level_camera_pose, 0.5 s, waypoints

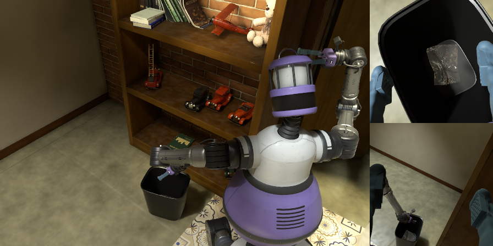R 502 528 1124, -98 7 17, 17 2 99, 100. L -96 1352 1209, -50 80 34, 56 0 83, 100. Camera 1738, 1 62 78, 100 -2 0
R625632531402507517517502599100 L476838552450580534556500583100

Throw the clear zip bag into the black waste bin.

L476828552450580534556500583100
